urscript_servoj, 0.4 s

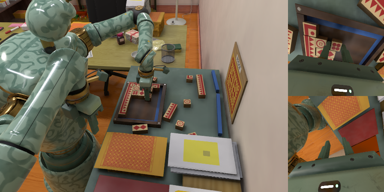R joints 138 57 -78 134 -99 132 -36, 337 -221 1041, 0 -1 -100, 94 -33 0, 39. L joints 118 41 -105 124 121 -94 111, 442 150 838, 1 0 -100, 1 -100 0, 35. Torso joints 179. Base. Camera 593 -574 1511, -17 72 -68, 98 17 -6
servoj([2.4051, 1.0004, -1.3596, 2.3302, -1.7236, 2.3093, -0.6253]) # right
rq_move(164) # right
servoj([2.0656, 0.7229, -1.8343, 2.1723, 2.1194, -1.6464, 1.9323]) # left
rq_move(175) # left
set_torso([0.179])
set_base([0.000, 0.000, 0.0000])

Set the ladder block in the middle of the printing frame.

servoj([2.4052, 0.9992, -1.3592, 2.3301, -1.7231, 2.3093, -0.6241]) # right
servoj([2.1570, 0.5615, -1.9272, 2.1227, 2.2189, -1.7673, 2.0614]) # left
rq_move(174) # left
